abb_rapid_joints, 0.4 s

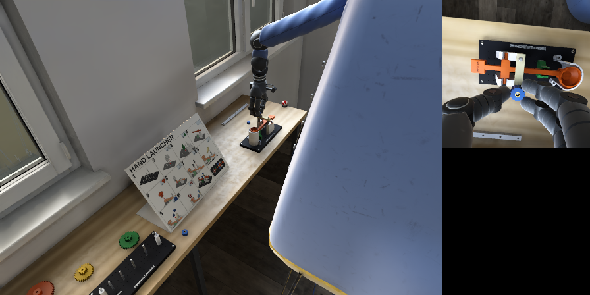R joints 73 70 -99 86 -64 -4 13, 664 -671 893, 1 1 -100, -3 100 0, 15, tips 0 -20 177, 15 17 178, -15 18 178. Torso joints 910. Base. Camera 8 454 1701, 50 -61 -62, -81 -58 -8
MoveAbsJ [72.6,70.1,-98.8,85.8,-64.1,-4.2,13.4], vmax, fine, tool0;
g_MoveTo 15.2;
Set_thumb [0.0,-20.1,176.8];
Set_index [15.2,17.2,178.3];
Set_middle [-15.2,17.8,177.8];
Set_torso [909.9];
Set_base [0.0,0.0,0.0];

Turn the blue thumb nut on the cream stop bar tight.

MoveAbsJ [72.7,70.1,-98.7,85.9,-64.2,-4.3,13.5], vmax, fine, tool0;
g_MoveTo 0.0;
Set_thumb [0.0,4.9,164.6];
Set_index [15.2,-2.3,170.1];
Set_middle [-15.2,-2.0,169.9];
Set_base [0.0,0.1,0.0];
